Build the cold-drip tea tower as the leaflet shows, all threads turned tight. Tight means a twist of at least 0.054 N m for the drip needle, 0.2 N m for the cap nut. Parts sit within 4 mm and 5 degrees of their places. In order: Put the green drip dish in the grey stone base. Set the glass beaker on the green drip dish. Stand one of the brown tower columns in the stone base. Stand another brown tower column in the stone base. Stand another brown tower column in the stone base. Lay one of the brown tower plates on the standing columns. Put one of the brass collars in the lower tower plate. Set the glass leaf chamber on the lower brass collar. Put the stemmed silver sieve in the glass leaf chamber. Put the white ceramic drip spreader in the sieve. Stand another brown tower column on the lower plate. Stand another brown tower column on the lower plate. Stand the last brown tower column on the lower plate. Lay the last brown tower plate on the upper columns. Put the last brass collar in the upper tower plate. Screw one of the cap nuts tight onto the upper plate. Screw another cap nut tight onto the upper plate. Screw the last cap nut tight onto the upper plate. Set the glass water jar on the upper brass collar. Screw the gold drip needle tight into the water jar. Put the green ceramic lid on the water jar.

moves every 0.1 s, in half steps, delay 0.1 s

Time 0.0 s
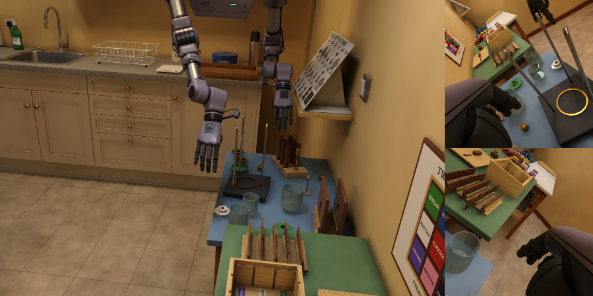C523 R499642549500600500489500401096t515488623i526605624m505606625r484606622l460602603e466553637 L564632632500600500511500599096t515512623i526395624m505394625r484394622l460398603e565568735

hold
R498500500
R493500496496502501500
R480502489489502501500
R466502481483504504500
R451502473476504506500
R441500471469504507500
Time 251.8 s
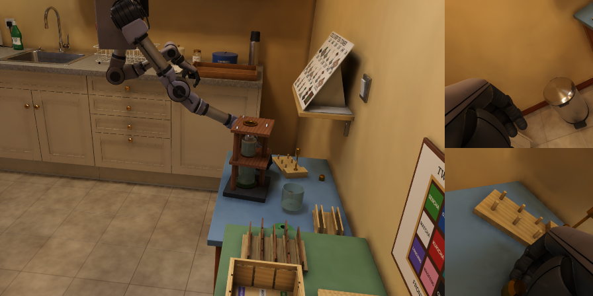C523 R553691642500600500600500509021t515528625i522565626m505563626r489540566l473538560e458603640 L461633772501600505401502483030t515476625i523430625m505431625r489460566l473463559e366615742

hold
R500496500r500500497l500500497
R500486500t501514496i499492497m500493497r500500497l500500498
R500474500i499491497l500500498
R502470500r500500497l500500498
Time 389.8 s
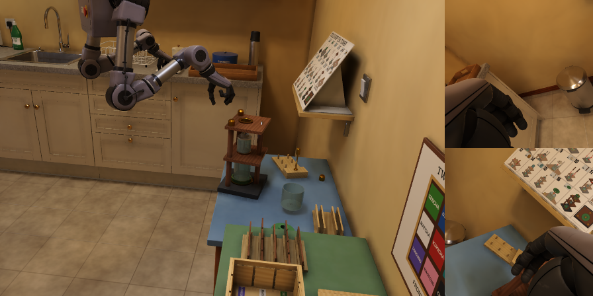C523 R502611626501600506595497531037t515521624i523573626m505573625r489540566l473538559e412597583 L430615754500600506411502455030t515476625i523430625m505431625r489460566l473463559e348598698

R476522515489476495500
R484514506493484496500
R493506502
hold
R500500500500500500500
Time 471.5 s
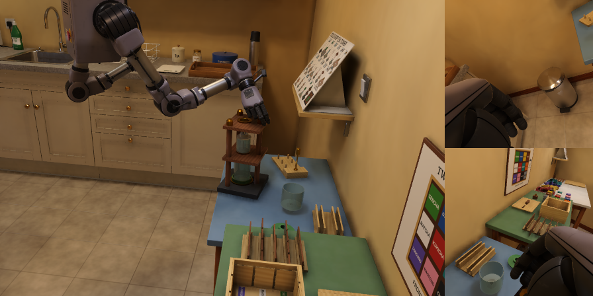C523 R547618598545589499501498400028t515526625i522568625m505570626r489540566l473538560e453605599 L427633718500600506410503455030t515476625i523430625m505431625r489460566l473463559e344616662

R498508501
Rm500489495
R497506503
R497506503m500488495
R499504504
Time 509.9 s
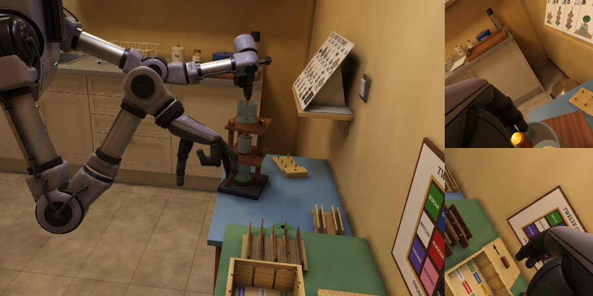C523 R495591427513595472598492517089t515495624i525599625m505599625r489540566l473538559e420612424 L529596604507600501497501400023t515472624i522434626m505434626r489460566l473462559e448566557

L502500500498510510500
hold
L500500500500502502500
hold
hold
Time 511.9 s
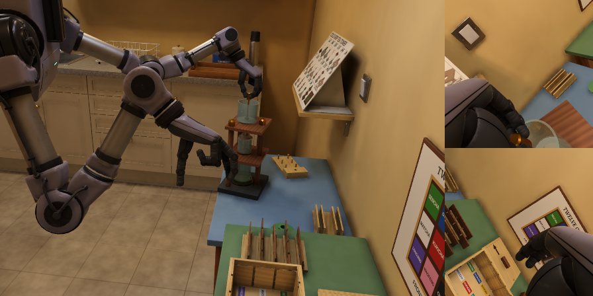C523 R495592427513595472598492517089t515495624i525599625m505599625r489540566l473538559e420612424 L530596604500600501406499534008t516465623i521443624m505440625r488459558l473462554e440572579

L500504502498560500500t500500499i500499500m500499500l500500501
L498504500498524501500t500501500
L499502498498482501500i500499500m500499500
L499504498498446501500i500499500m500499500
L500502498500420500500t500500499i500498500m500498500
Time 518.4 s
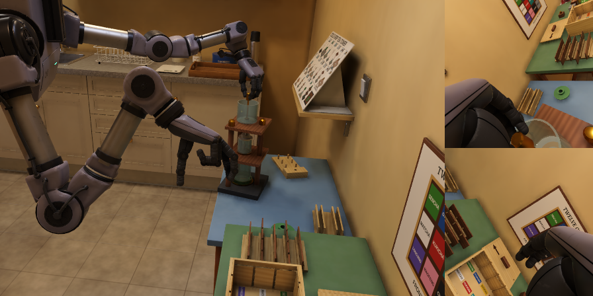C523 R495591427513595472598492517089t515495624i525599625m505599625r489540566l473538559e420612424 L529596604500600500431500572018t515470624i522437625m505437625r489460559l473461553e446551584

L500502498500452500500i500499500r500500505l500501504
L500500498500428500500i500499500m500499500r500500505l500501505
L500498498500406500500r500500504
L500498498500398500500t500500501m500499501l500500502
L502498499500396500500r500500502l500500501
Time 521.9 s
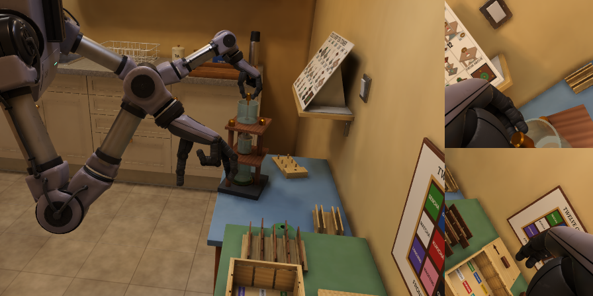C523 R495592427513595472598492517089t515495624i525599625m505599625r489540566l473538559e420612424 L529596604500600499400500493017t515469624i522436625m505438625r488459559l473462554e438577575

L500498498502396500500i500502500
L502496499502394500500
L502494499502392499500
L502496500502392500500
L502496500502406500500t500497500i500502500m500503500r500500506l500500505
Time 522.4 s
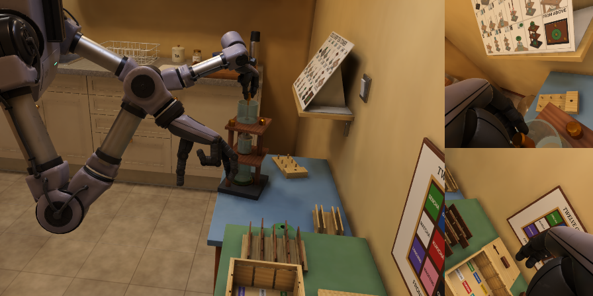C523 R495591427513595472598492517089t515495624i525599625m505599625r489540566l473538559e420612424 L530596604500600499448499415016t515469624i522438625m505437625r489460560l473463554e443576560

L502494500502424500500t500496500i500503500m500504500
Lt501500500m500504500
L500498500502512500500t502486495i500505498m500505497r500500501l500499500
L498502500502554500500t504471488i499512495m500511494r500500497l500500498
L498502500500584500500t505463482i499516493m500515492
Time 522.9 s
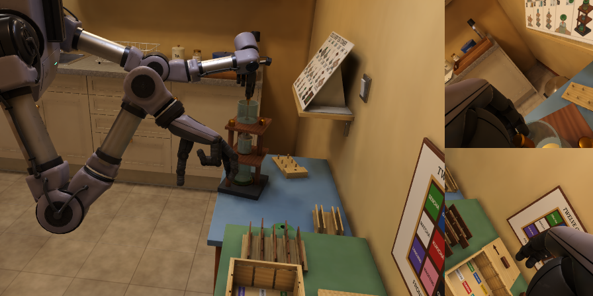C523 R495591427513595472598492517089t515495624i525599625m505599625r489540566l473538559e420612424 L530596604500600500478500403011t515466624i522440625m505441624r489460565l473462559e448564557

L500502502500600500500t505464481i499518492m500516491r500500497l500500498
L500502502500604500500i498519492r500500497l500500498
L500502500500606500500t504466482i499518492l500500498
L498504500498604500500t504468484i499517493m500515492r500500497l500500498
L498504500498604500500t504471485i499516493r500499497l500500498
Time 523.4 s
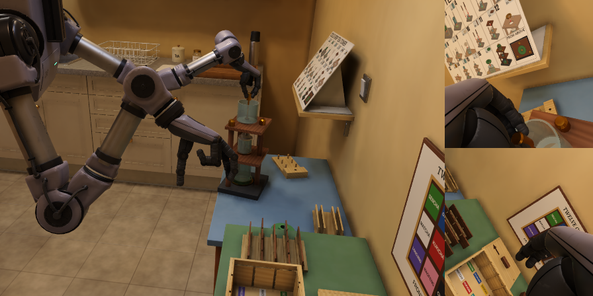C523 R495591427513595472598492517089t515495624i525599625m505599625r489540566l473538559e420612424 L530596604499600501409500459008t515464623i522440625m505440624r489460560l473462555e440579564

L500506500498604500500t503473487i499515494m500513493l500499498
L500506500498604501500t503474489i499514495m500512494r500499498l500499498
L498506500498602501500t503474489i499513495r500499498l500499498
L498506500496592501500t501487496i499507498m500506498r500500499l500500499
L498506500496572501500t500499500i500501500m500501500r500500501l500501501
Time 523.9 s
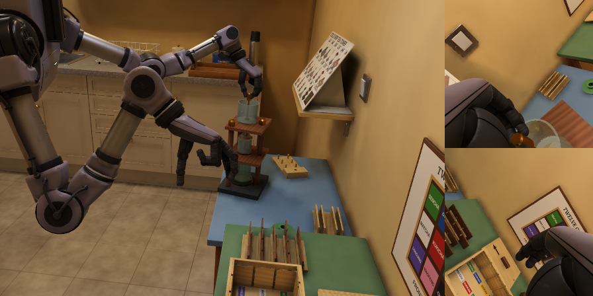C523 R495592427513595472598492517089t515495624i525599625m505599625r489540566l473538559e420612424 L530596604500600502413499549009t515465623i522441624m505441624r488459557l473461552e440570580

L498506500498550501500t500500499i500499500m500499500
L499506498498526501500t500500499m500499500
Lt500499499i500499500m500498500
L499500498500502500500t500499500i500499500m500498500
Lt500501500i500497500m500497500
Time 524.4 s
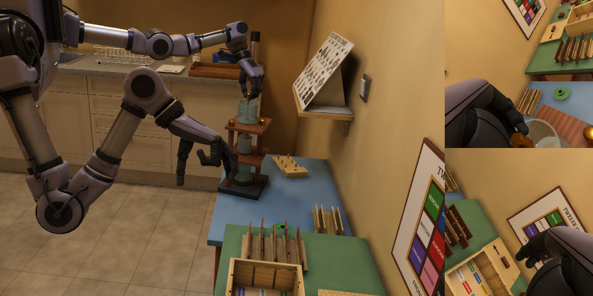C523 R495592427513595472598492517089t515495624i525599625m505599625r489540566l473538559e420612424 L529596604500600500432500573013t515468623i522439625m505439624r488459558l473462554e446550584

Lm500498500
Lt500501500i500498501m500498501r500501502l500500502
L502500500500486500500t501498500i500501500m500500501r500501508l500500506
L500500500500466500500t501492498i500504499m500503499r500501506l500500504
L499500498500446500500t500501501i500499500m500500501r500500506l500500504
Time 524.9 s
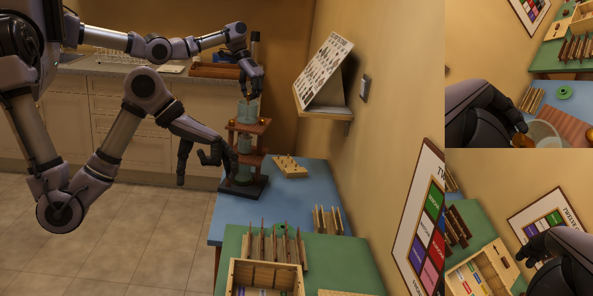C523 R495591427513595472598492517089t515495624i525599625m505599625r489540566l473538559e420612424 L530596604500600500427500568017t515469624i522437625m505436625r489460563l473462557e445553584

L501500496500424500500i500499500m500499500r500500502
L502500499500404500500t500504502i500498501m500498501l500500501
L500500498500396500500
L500498500500394500500t501500500i500500501
L502496500500394500500i500501500
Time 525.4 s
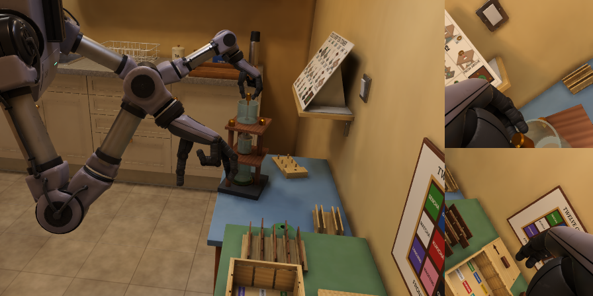C523 R495591427513595472598492517089t515495624i525599625m505599625r489540566l473538559e420612424 L529596603500600500400500498020t515471625i522435626m505436625r489460566l473462560e438577575

L502498500502394500500
L502498500502398500500
L502496500502396500500t499500500
L502498500504396501500
L502498500504402501500t500497500i500504500m500503500
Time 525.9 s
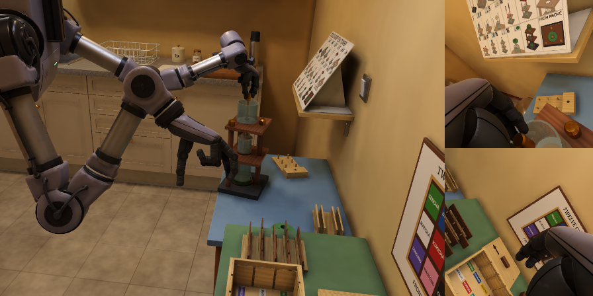C523 R495592427513595472598492517089t515495624i525599625m505599625r489540566l473538559e420612424 L530596604501600498446499416019t515470625i522437626m505436625r489460566l473462560e442576560

L500498500501422502500t500494500i500505500m500505500
L500498502501454502500t500497500i500503500m500503500
L500500500502502500500t501491497i500504498m500503498r500500499l500500499
L500502500502548500500t502480493i499509496m500508496r500500497l500500497
L498502500500580500500t503476490i499512495m500510495
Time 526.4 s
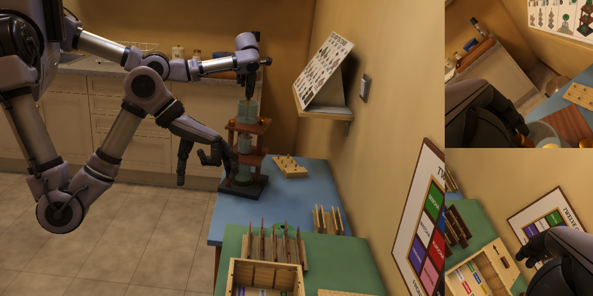C523 R495591427513595472598492517089t515495624i525599625m505599625r489540566l473538559e420612424 L530596604500600500480500402011t515466624i522440625m505440625r489460565l473462559e449564557

L498502500500596500500t503473488i499514494m500512494r500500497
L498502501500606500500t503472487i499515494m500513493r500500497l500500498
L500502500500604500500t503472487i499516494m500514493l500500498
L500502500500606500500i499515494r500500497l500500498
L500502500498604500500l500500498
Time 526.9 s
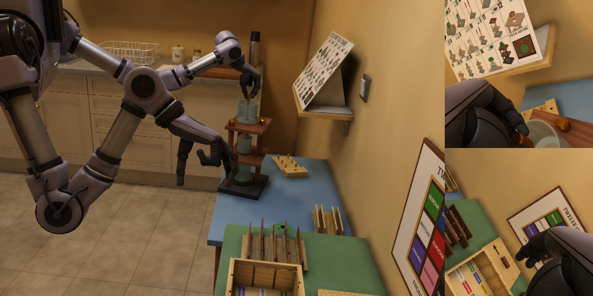C523 R495591427513595472598492517089t515495624i525599625m505599625r489540566l473538559e420612424 L530596604500600501411500455009t515464624i522441625m505440624r489460561l473462555e440579564

L500504500498604500500t503474488i499514494m500512494r500499497l500499498
L500504500498604501500t503475489i499513495l500499498
L498506500498606501500
L498506500498598500500t502485494i499508497m500507497
L498506500498574500500t500497500i500501500m500501500r500500501l500500501
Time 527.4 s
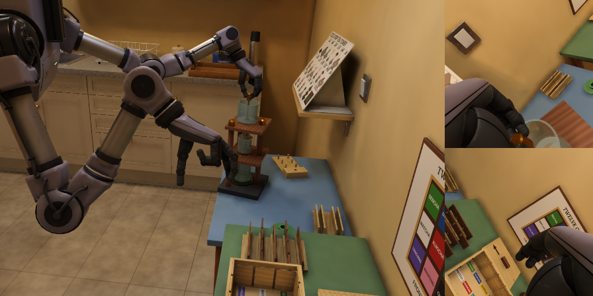C523 R495592427513595472598492517089t515495624i525599625m505599625r489540566l473538559e420612424 L529596604500600501412499547009t515465624i522441625m505441624r488459557l473461552e440570580

L498504500498550501500t499500500i500499500m500499500
L499504498498512501500t499500500i500499500
L500504498498472500500t500499499i500499500m500498500
L499504498498436500500t500500499i500499500
L500500498500412500500i500498500m500498500
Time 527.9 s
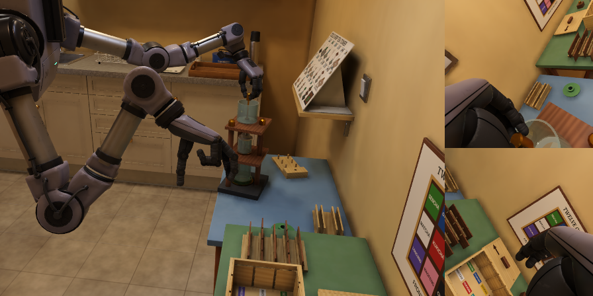C523 R495592427513595472598492517089t515495624i525599625m505599625r489540566l473538559e420612424 L529596604500600501419500558014t515468624i522439625m505439624r488459558l473461553e443561583

L500498498500400500500m500499500
L500498498498394500500t501499500m500501500
L502498499498394500500i500501500m500501500
L502496499500392500500
L502496499502394500500
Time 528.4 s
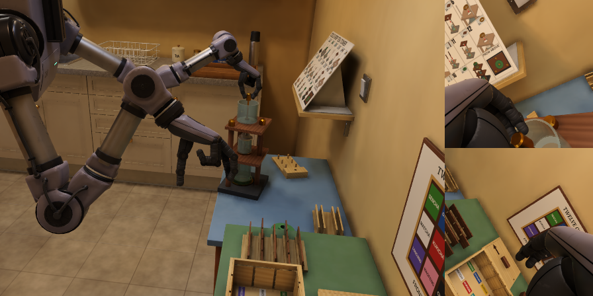C523 R495592427513595472598492517089t515495624i525599625m505599625r489540566l473538559e420612424 L529596604500600499404500471015t515468624i522438625m505439624r488459558l473461553e438579570

L502498500502396500500
L502496500502394500500
L502496500502394500500t500502501i500498501m500499501r500501505l500501504
L502496500502408500500m500502501r500501508l500501506
L500496500502430500500i500499500m500503500
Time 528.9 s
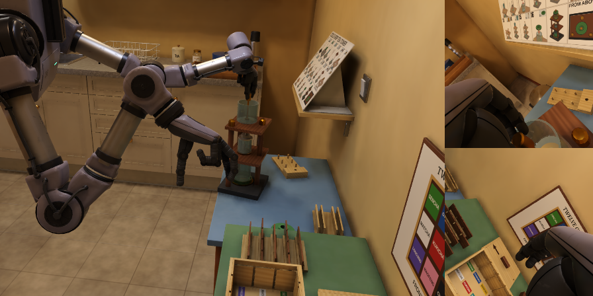C523 R495591427513595472598492517089t515495624i525599625m505599625r489540566l473538559e420612424 L530596604500600499461499408015t515468624i522438625m505438625r488459559l473462554e445571558

L498498500502474500500t501488497i499507498m500505498r500500502l500500502
L500500498502522500500t503471489i499515495m500511494r500499498l500500498
L500502498500562500500t505462481i498520492m500516491r500500497
L500502500500588500500t503471487i499515494m500513493r500500497l500500497
L498502501500602500500t503470485i499517493m500515492r500500497l500500498
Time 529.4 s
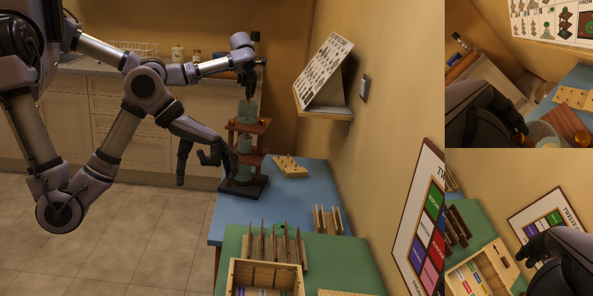C523 R495591427513595472598492517089t515495624i525599625m505599625r489540566l473538559e420612424 L530596603500600500460500408009t516464623i522440625m505441624r489460563l473462557e446569558

L498504500500604500500t504467484i499518493m500516492r500500497l500500498
L500504500500604500500r500500497l500500498
L500504500500604500500t503469485i499517493r500499497l500500498
L500504500498606500500t503471487i499515494m500514493l500499498
L500506500498602501500t503474489i499514495m500513494r500499498l500499498
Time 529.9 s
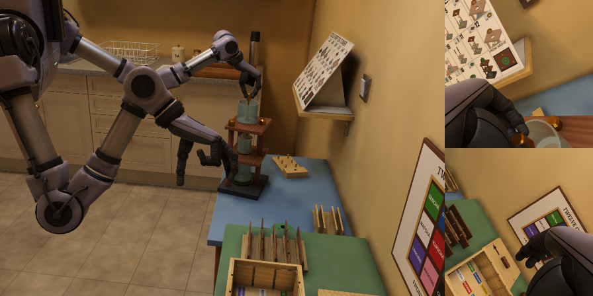C523 R495592427513595472598492517089t515495624i525599625m505599625r489540566l473538559e420612424 L530596604500600501402500481009t515465624i522441625m505441624r488459558l473462554e439580568

L498506500498602501500t503476489i499513495m500512494r500499498l500499498
L498508500498602501500t502478491i499511496m500510495
L498506500496590501500t501490497i500505498m500505498r500499500l500499500
L500506500496566501500t500499500i500499500m500500501r500501501l500500501
L498506500498542500500t500501500m500499500
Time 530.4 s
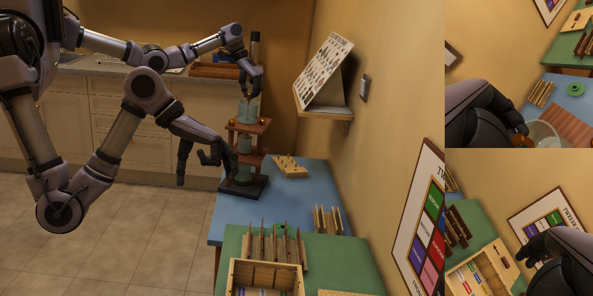C523 R495592427513595472598492517089t515495624i525599625m505599625r489540566l473538559e420612424 L530596604500600501422500563010t515466624i522440625m505441624r488458557l472461552e443563582

L497506497500522500500i500499500l500501501
Li500499500m500498500
Lt500500499i500498500m500497500
Lt500502499i500497500m500496500
Li500498500m500498500
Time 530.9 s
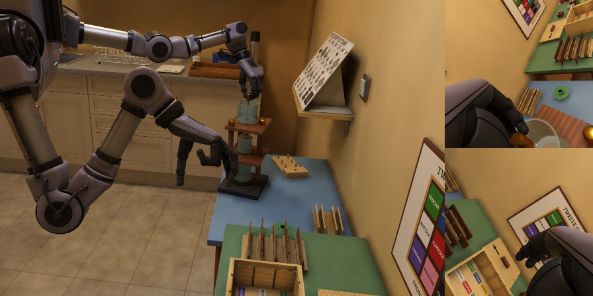C523 R495592427513595472598492517089t515495624i525599625m505599625r489540566l473538559e420612424 L529597604500600501432500574015t515468624i522438625m505438624r488459557l473462553e446552584

L502498500500498500500t500502501i500498501m500498501r500501509l500501507
L502498500500482500500t500496500i500502500m500502500r500501508l500501506
L500498498500462500500t501487497i500506498m500506498r500500504l500500503
L497504497500438502500t500499500i500501500m500500501r500500502l500500501
L500502498498414500500t500503501i500498501m500498501l500500501
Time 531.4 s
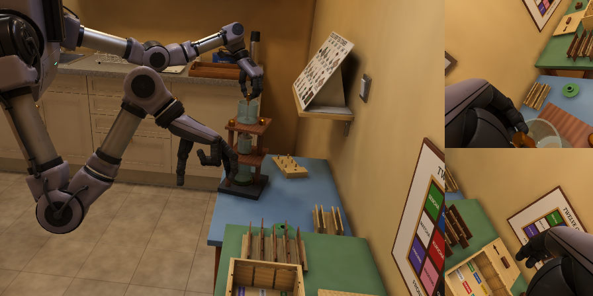C523 R495591427513595472598492517089t515495624i525599625m505599625r489540566l473538559e420612424 L530596604500600501423500564013t515467623i522438625m505438624r489460565l473463559e444560583

L500500498498400500500t501505502
L500500498500394500500t501503501
L502498500502394500500t500501500
L502498500502394500500
L500498500502398500500t500499500
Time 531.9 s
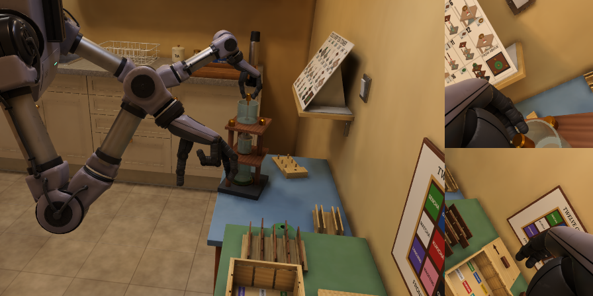C523 R495591427513595472598492517089t515495624i525599625m505599625r489540566l473538559e420612424 L530596603500600499404499472019t515471625i522436626m505437625r489460566l473463559e438579570

L502498500502398500500
L502496500502396500500
L502498500502394500500t500499500i500502500
L502498500504406501500t500496500i500505500m500504500
L500498500504428501500t500495500i500505500m500505500
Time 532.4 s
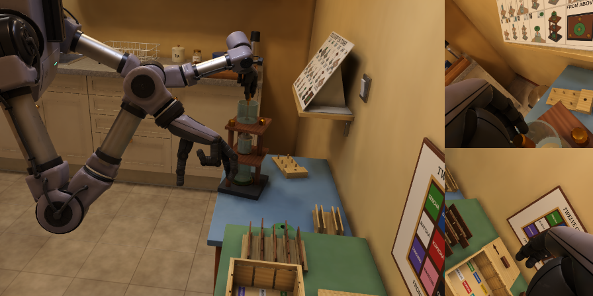C523 R495591427513595472598492517089t515495624i525599625m505599625r489540566l473538559e420612424 L530595604500600499467499406018t515470625i522437626m505437625r489460566l473463559e445571558

L498498500502466500500
L500500500500518500500t501490497i500505498m500503498r500500499l500500499
L500502500500560500500t502480492i499510496m500507496r500500497l500500497
L500502500500586500500t502480492m500507496
L498502500500602500500t502482494i499511497m500508497r500500497
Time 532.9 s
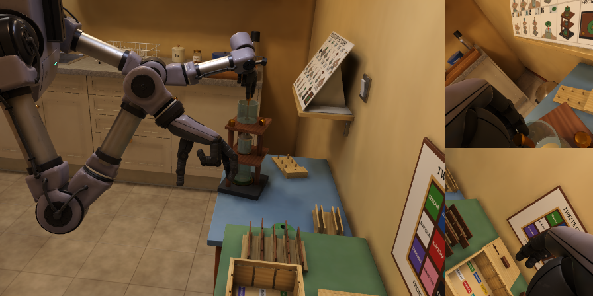C523 R495591427513595472598492517089t515495624i525599625m505599625r489540566l473538559e420612424 L530596603500600500461500408010t515465624i522440625m505440625r489460564l473463558e446569557

L500502500500604500500t502479492i499513495m500510496r500500497l500500498
L500502500500604500500t503476491i499514495l500500498
L500502500500606500500t503477491i499513495r500500497l500500498
L500504500498604500500t503478492i499511496m500509496r500499497l500500498
L500504500498604500500t503480492m500508496l500499498
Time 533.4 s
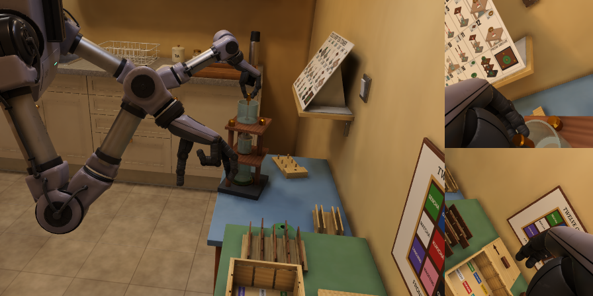C523 R495592427513595472598492517089t515495624i525599625m505599625r489540566l473538559e420612424 L530596603500600501402500478009t515466624i521441625m505441625r489460560l473463555e439579568

L498504500498606500500t502481493i499510496m500507497r500499498l500499498
L498506500498604501500t502482494i499509497m500506497r500499498
L498504500498590501500t501491498i500504499m500503499r500500499
L500504500496568501500t500499500i500500501m500500501r500501501l500501501
L498506500498538501500t500501500i500499500m500499500
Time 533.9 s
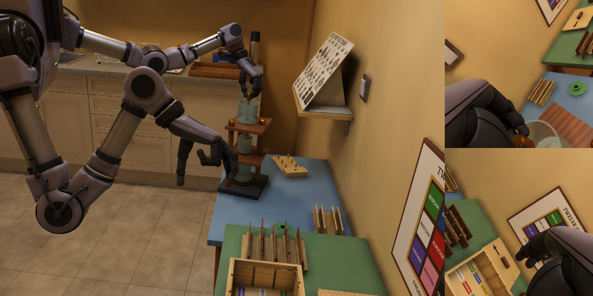C523 R495592427513595472598492517089t515495624i525599625m505599625r489540566l473538559e420612424 L530596604500600501422499562011t515467624i521441625m505441624r488459557l473462552e442564582

L499504498498496500500r500500501
L499504498500462500500t500500499i500499499m500499499
L499502498500430500500t500500499i500498500m500498500
L502498499500406500500t500501500i500497500m500497500
L500498498498396500500t500501500i500498500m500498500
